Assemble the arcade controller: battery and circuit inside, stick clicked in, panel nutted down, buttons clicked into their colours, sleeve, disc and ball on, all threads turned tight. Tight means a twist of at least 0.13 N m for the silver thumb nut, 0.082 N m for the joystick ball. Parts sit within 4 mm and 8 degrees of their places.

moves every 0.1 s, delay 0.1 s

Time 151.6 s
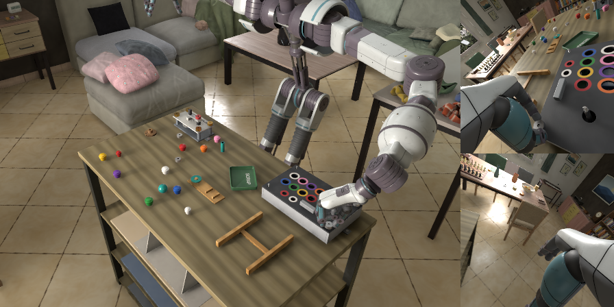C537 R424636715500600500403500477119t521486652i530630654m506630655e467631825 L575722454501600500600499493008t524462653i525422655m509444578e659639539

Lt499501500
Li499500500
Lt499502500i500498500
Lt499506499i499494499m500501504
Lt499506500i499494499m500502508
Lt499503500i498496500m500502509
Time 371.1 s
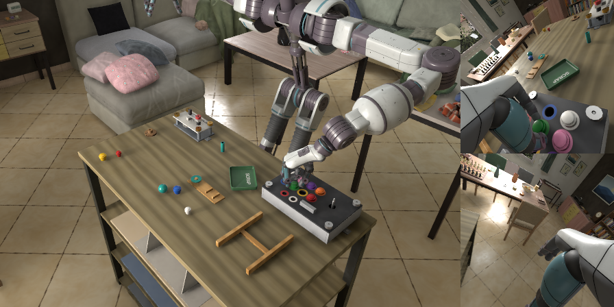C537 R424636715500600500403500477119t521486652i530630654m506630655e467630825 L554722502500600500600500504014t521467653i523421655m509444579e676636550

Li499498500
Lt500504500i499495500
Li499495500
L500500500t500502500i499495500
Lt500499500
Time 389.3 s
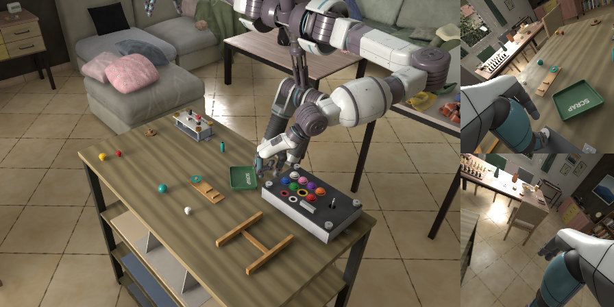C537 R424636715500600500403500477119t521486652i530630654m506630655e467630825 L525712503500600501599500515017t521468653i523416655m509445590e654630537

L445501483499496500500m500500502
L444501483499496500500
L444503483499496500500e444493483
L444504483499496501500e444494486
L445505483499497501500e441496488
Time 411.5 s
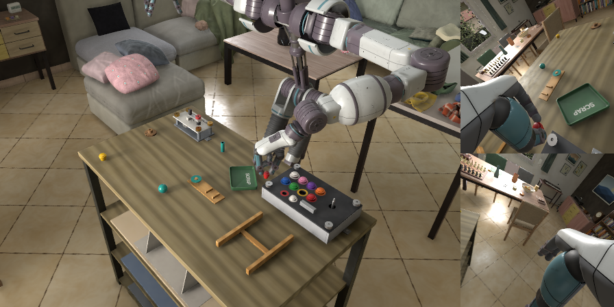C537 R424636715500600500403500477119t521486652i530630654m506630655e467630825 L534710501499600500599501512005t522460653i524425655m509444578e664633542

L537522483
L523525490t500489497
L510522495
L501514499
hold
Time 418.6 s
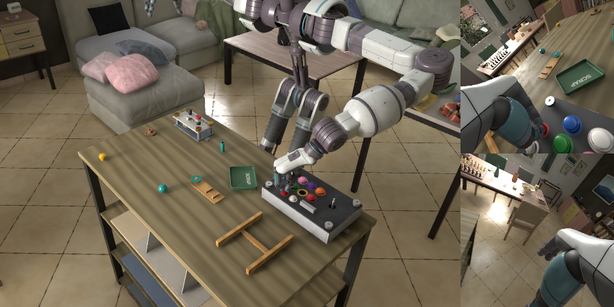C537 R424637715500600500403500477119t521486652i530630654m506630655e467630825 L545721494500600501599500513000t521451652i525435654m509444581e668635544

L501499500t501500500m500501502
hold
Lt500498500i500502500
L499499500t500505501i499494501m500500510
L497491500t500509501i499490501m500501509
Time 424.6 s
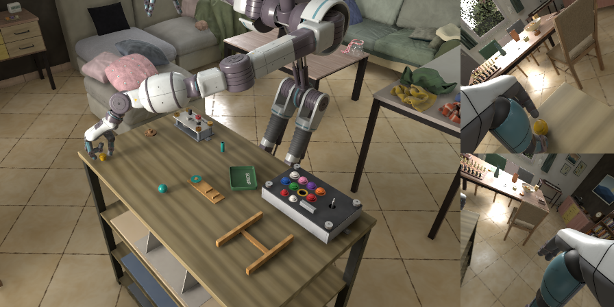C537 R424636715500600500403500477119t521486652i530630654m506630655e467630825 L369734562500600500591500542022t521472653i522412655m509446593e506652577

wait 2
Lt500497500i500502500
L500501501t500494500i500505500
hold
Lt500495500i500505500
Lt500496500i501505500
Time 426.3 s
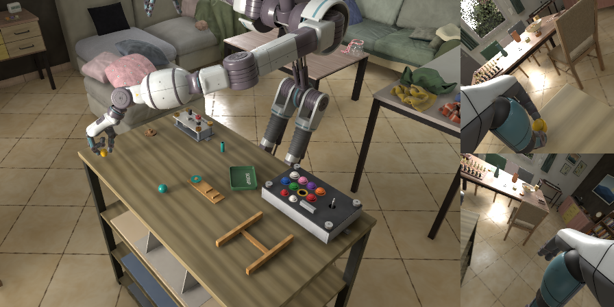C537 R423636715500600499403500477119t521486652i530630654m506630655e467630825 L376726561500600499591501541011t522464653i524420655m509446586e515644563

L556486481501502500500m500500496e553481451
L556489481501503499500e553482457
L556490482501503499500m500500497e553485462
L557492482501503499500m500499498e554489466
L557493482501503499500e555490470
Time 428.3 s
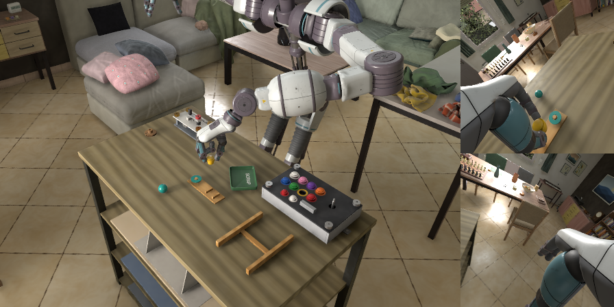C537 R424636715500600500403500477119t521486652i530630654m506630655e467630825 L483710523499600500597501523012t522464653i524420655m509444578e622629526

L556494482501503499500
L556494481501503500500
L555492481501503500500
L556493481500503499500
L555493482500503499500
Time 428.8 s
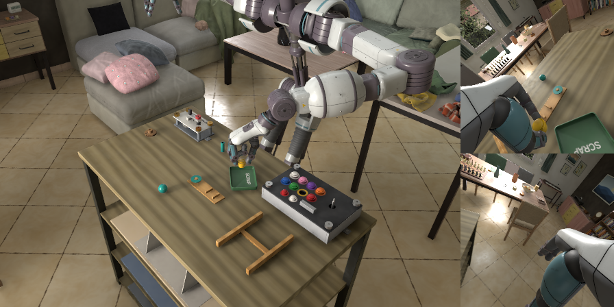C537 R424636715500600500403500477119t521486652i530630654m506630655e467630825 L514705512499600500598501517012t522464653i524420655m509444578e653632536

L555494482500503499500
L556496482
L556499481501502499500
L555504481501503500500
L554511482
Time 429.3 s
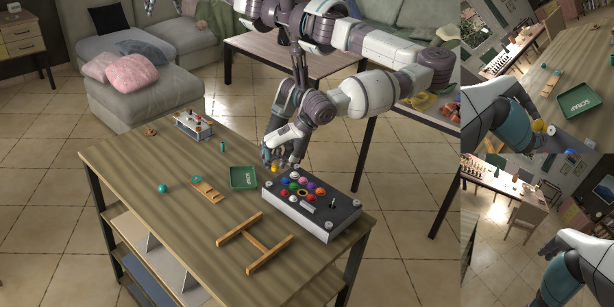C537 R424636715500600500403500477119t521486652i530630654m506630655e467630825 L542703502500600500599500513012t522464653i524420655m509444578e673634548

L548520484500502499500t502489498e523506520
L538530487500502499500e514506513
L524534491e505505505
L511530495e500501501
L503521499e497500498
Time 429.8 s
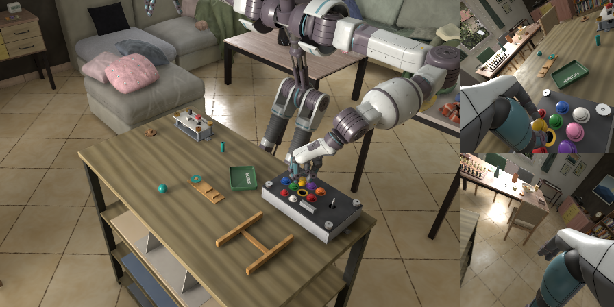C537 R424636715500600500403500477119t521486652i530630654m506630655e467631825 L561715495500600500600500510012t522464653i524420655m509444578e680636553

L500510500e498500499
Le499500499
hold
hold
L499501499
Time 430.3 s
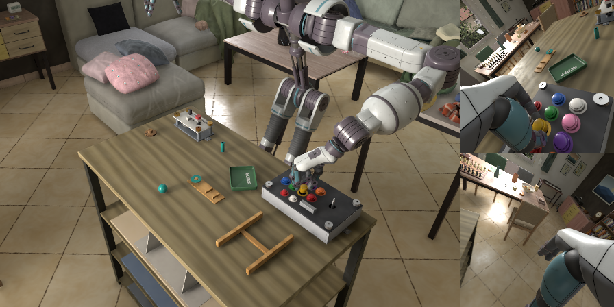C537 R424636715500600500403500477119t521486652i530630654m506630655e467630825 L561719495500600500600500510012t522464653i524420655m509444578e680636553

L498502498501500499500
L499504498
L500506499
L500507500
L500506501
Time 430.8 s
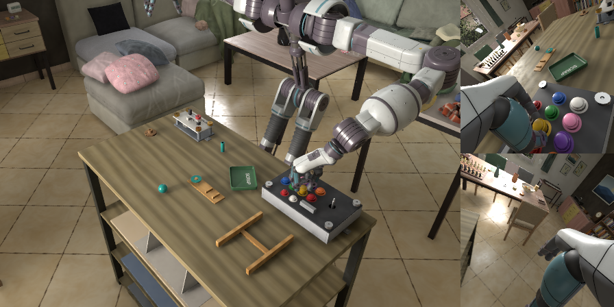C537 R424636715500600500403500477119t521486652i530630654m506630655e467630825 L561721495501600501600499510012t522464653i524420655m509444578e678636552

hold
hold
hold
Lt500494499i500505499
Lt500499500i500501500
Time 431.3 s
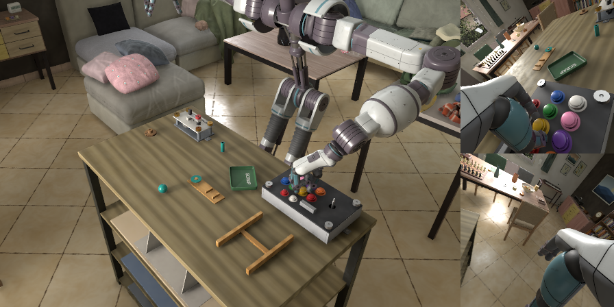C537 R424636715500600500403500477119t521486652i530630654m506630655e467630825 L561722495501600501600499510012t522464653i524420655m509444578e678636552

Lt500501500i500499500
hold
Lt500501500i500499500
Lt500501500i500499500
Lt501504500i500496500
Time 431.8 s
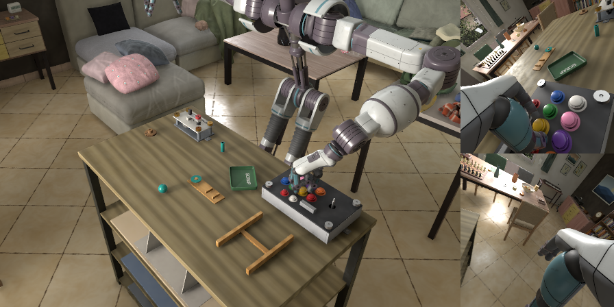C537 R424636715500600500403500477119t521486652i530630654m506630655e467630825 L561722495501600501600499510015t522466654i523418655m509444578e678636552

Li500495500
Lt500502500
Li500499500
L500496500
L500488500
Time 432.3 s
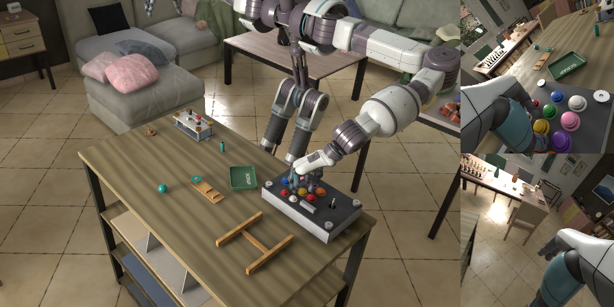C537 R424636715500600500403500477119t521486652i530630654m506630655e467630825 L561722495501600501600499510020t522469654i523414655m509444578e678636552

L500485500i500501500m500501504
L500490500i499501500m500502508
Lt499500500m500502509
Lm500501509
Lm500500506
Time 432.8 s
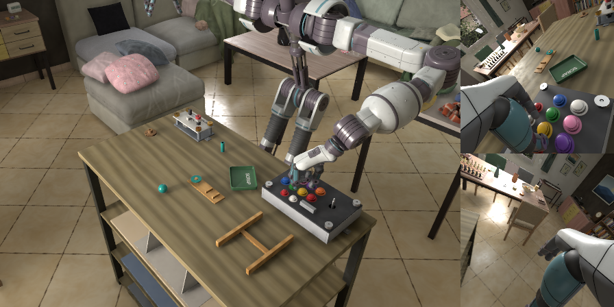C537 R424636715500600500403500477119t521486652i530630654m506630655e467630825 L561718495501600501600499510018t522469654i522415655m509447588e679636553

Lt499497500i500502500m500499505
Lt500493500i501506500
L500500500500501501500
L500501500t500494500i501506500
Lt500494500i501506500
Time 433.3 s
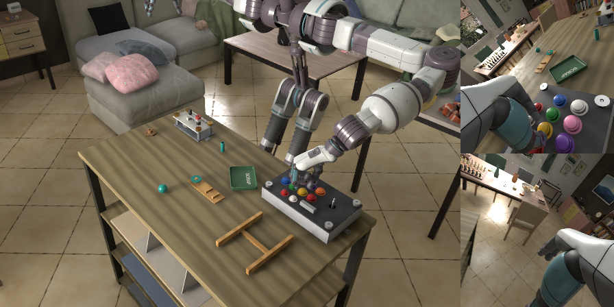C537 R424636715500600500403500477119t521486652i530630654m506630655e467630825 L561718495500600501600500509009t522463654i523421655m509446593e679636553

L500501500t500494500
Lt500494500i501506500
Lt500499499i500501499
Lt500490497i501510497m500500498
L500501500t500498500i500501500m499500500
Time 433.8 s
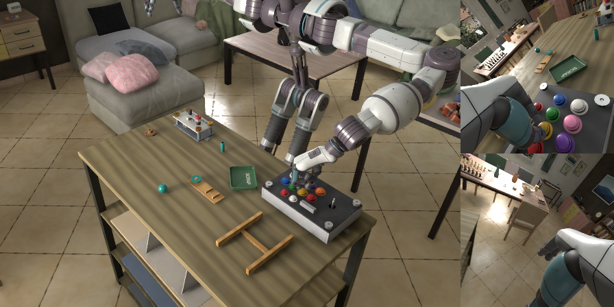C537 R424636715500600500403500477119t521486652i530630654m506630655e467630825 L561718495500600501600500509000t522455653i524428654m509446593e679636552

Lt500495498i500504499
L500503500t502485495i503514495m500500497
L500506500t503472488i505527488
L500510500t503476490i504523490m501500496
L500513500t502484493i503515493m500500496
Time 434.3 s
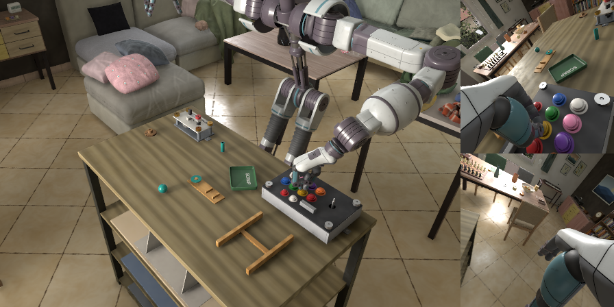C537 R424636715500600500403500477119t521486652i530630654m506630655e467630825 L561719495500600501600500509000t522448651i526435653m509445589e679636552

L501518500t499506502i498493503m500500504
L501523500t500502501i498497501
L501523500500500499500t500495499i498502499m500500501
L502521499t501489497i500502499m500500496
L503512498t502488496i501503499
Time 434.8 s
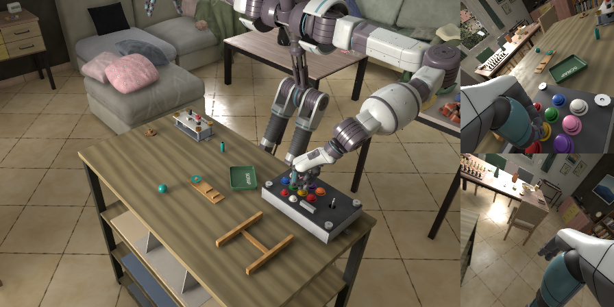C537 R424637717500600499403500477119t521486652i530630654m506630655e467630825 L560720495499600500600501509000t521453653i526437652m509446589e678636552

L503502498t502487496i501504499m500500496
L502501498t502487496i501506498m500500496
L501501499t502487496i501507498m500500496
Lm500500496
Lt502489496m500500496
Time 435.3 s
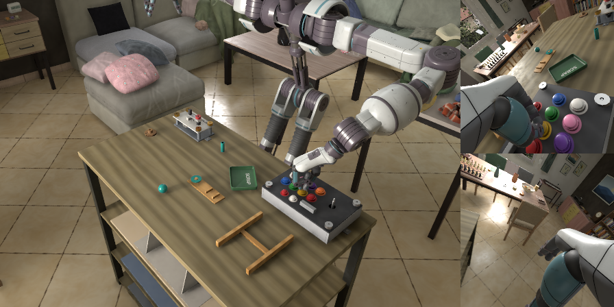C537 R424636715500600500403500477119t521486652i530630654m506630655e467630825 L561720495500600501600500509000t521449652i526435653m509446583e679636552

Lt500505501i498495502m500500510
L499497501t500509501i498491502
L496490504t501511501i498487502m500500509
L488484513t500512501i498487501m500499503
L477484526t500509500i498490500
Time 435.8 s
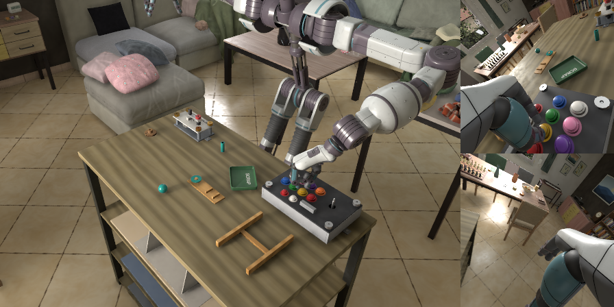C537 R424636715500600500403500477119t521486652i530630654m506630655e467630825 L559716497500600501600500509006t521461653i524423655m509446593e679636553

L468488537t500506500i499494500
L462492542
L461496544500499500500
L460499544
L461501544
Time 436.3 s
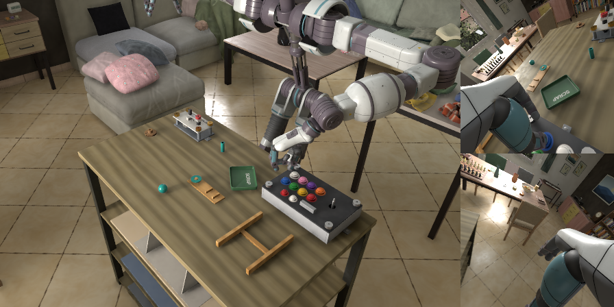C537 R424636715500600500403500477119t521486652i530630654m506630655e467630825 L542712517501600500599499510015t521466653i523417655m509445593e674635549

L460501544
L461502544500499501500e474498481
L461503544e469494480
L460501544e465494479
L460502545501499500500
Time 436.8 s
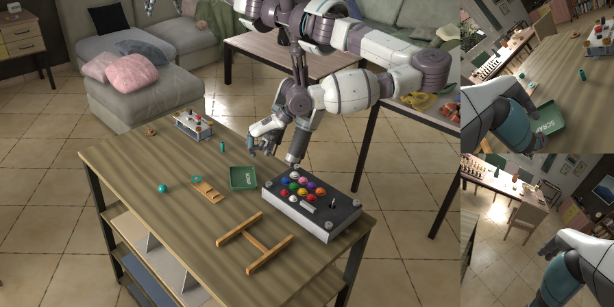C537 R424636715500600500403500477119t521486652i530630654m506630655e467630825 L522713540500600500599500511015t521466653i523417655m509445593e660633540

L461503544
L461503543
L461505544
L461507544e446500481
L462509542500499501500e443501484
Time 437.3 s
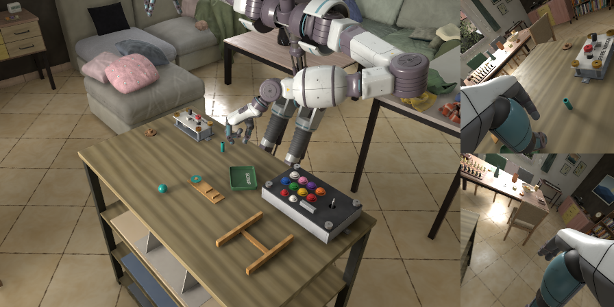C537 R424636715500600500403500477119t521486652i530630654m506630655e467630825 L503715562500600501599500512015t521466653i523417655m509445593e636634530

L465512538
L473517530
L484519518500500500500
L493516508
hold
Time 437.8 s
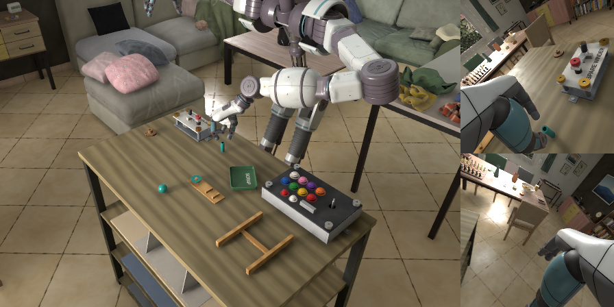C537 R423636715500600500403500477119t521486652i530630654m506630655e467630825 L491723575500600501599500513015t521466653i523417655m509445593e617637526

hold
hold
hold
L499501500
L499503500
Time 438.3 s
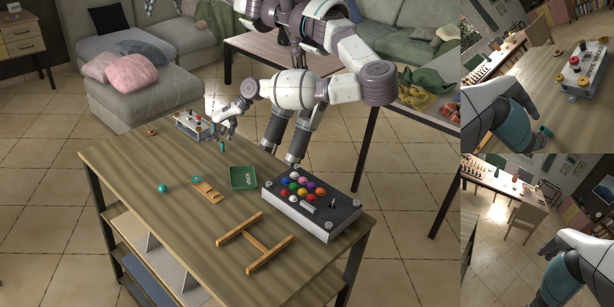C537 R424636715500600500403500477119t521486652i530630654m506630655e467630825 L492723576500600501599500513015t521466653i523417655m509445593e617638526

L499505500
L499506500
L499506500
L500506500
L500507500
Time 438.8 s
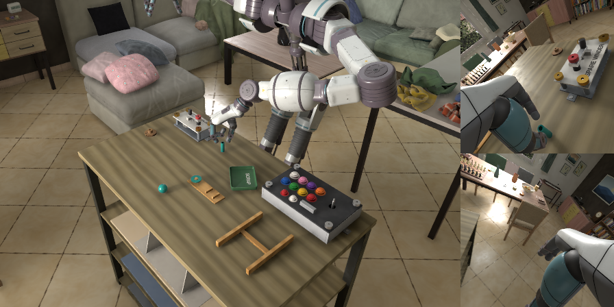C537 R424636715500600500403500477119t521486652i530630654m506630655e467630825 L491726576500600501599500513015t521466653i523417655m509445593e616639526

L500507500
L500507500
L500506500
L500506500
L500504500
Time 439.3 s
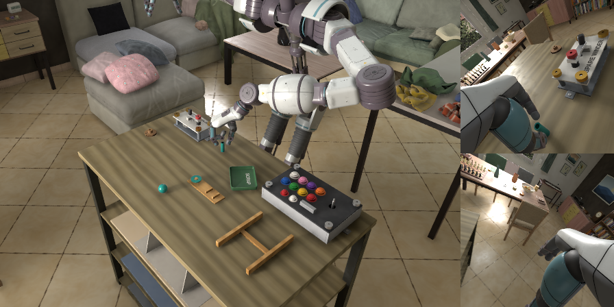C537 R424636715500600500403500477119t521486652i530630654m506630655e467630825 L491729576500600501599500513015t521466653i523417655m509445593e615641526

hold
hold
L501501499499499500500t500498500i500503500
Lt500495500i501506500
L501500500t500495500
Lt500495500i501506500
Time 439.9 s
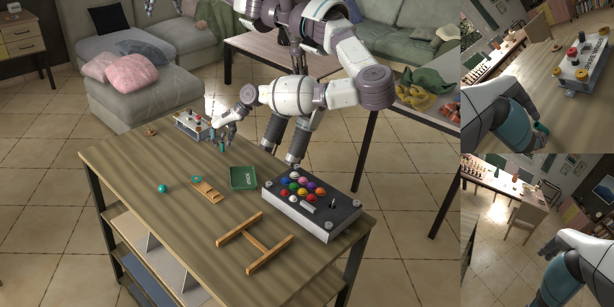C537 R424636715500600500403500477119t521486652i530630654m506630655e467630825 L491730575500600500599500514010t521464653i523421655m509445593e615641526

Lt500496500i500506500
Lt500496500i500506500
Lt500496500i501506500
Lt500499499i500503499
Lt501496499i501505498m500500498
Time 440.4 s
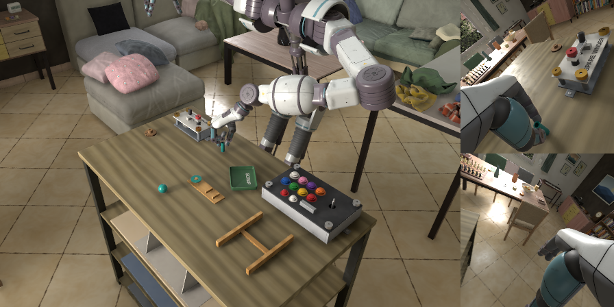C537 R424636715500600500403500477119t521486652i530630654m506630655e467630825 L491729575500600500599500514002t521459654i524428656m509445593e615641526

Lt501492498i501508497m500501496
Lt501490497i501509497
L501495499t501490497m500500496e501495500
L502486498i502509497m500500496e504490500
L508478492m500500496e517486501
